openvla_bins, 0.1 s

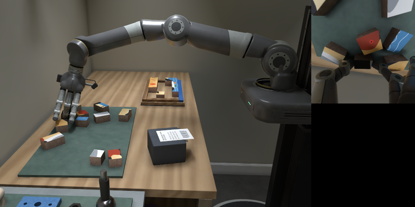R -384 32 1211, -29 92 27, 17 33 -93, 49, tips 0 -37 176, 30 125 157, 0 35 178, -30 124 158. Base. Camera 527, 0 -93 -37

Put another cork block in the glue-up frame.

128 127 128 128 128 128 55 128 128 128 128 126 130 128 127 128 128 126 130 128 128 128
